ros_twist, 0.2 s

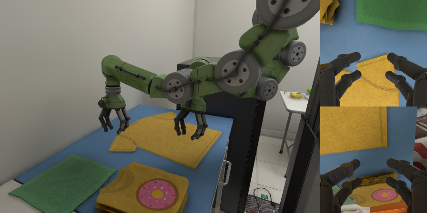R 342 75 133, 5 31 -95, -97 25 3, 44, tips 18 -30 147, 18 30 147, -18 30 147, -18 -30 147. L 638 150 129, -3 12 -99, 100 7 -2, 44, tips 18 30 147, 18 -30 147, -18 -30 147, -18 30 147. Base. Camera 161 702 488, 41 -84 -35, -90 -43 -1

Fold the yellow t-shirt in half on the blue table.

right_twist: {linear: {x: 0.000, y: 0.045, z: -0.025}, angular: {x: 0.04, y: -0.05, z: 0.19}}
right_gripper: {position: 0.044}
right_thumb: {thumb_x: 0.000, thumb_y: 0.000, thumb_z: 0.000}
right_index: {index_x: 0.000, index_y: 0.000, index_z: 0.000}
right_middle: {middle_x: 0.000, middle_y: 0.000, middle_z: 0.000}
right_ring: {ring_x: 0.000, ring_y: 0.000, ring_z: 0.000}
left_twist: {linear: {x: 0.025, y: -0.019, z: -0.027}, angular: {x: 0.07, y: -0.01, z: 0.60}}
left_gripper: {position: 0.044}
left_thumb: {thumb_x: 0.000, thumb_y: 0.000, thumb_z: 0.000}
left_index: {index_x: 0.000, index_y: 0.000, index_z: 0.000}
left_middle: {middle_x: 0.000, middle_y: 0.000, middle_z: 0.000}
left_ring: {ring_x: 0.000, ring_y: 0.000, ring_z: 0.000}
cmd_vel: {linear: {x: 0.000, y: 0.000}, angular: {z: 0.00}}
